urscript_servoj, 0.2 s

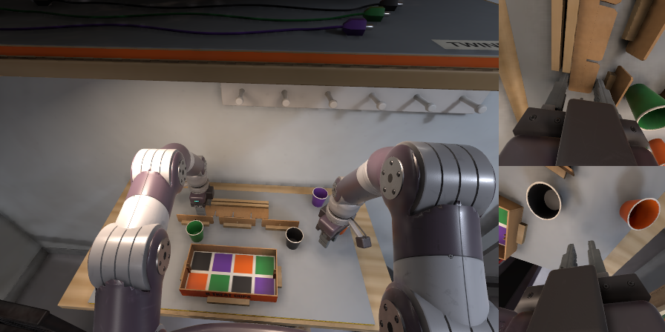R joints 3 12 32 106 0 30 -41, 397 -205 115, 1 0 -100, 63 -78 1, 24. L joints 2 49 23 67 0 41 -92, 547 208 24, 0 0 -100, -100 0 0, 50. Torso joints 705. Base. Camera 25 5 765, 72 4 -70, 6 -100 0
servoj([0.0448, 0.2048, 0.5578, 1.8479, -0.0061, 0.5216, -0.7182]) # right
rq_move(189) # right
servoj([0.0392, 0.8561, 0.3984, 1.1666, 0.0013, 0.7236, -1.6083]) # left
rq_move(120) # left
set_torso([0.705])
set_base([0.000, 0.000, 0.0000])

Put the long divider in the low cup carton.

servoj([0.0391, 0.8563, 0.3981, 1.1664, 0.0012, 0.7247, -1.6081]) # left
rq_move(130) # left
set_base([0.000, 0.000, -0.0003])
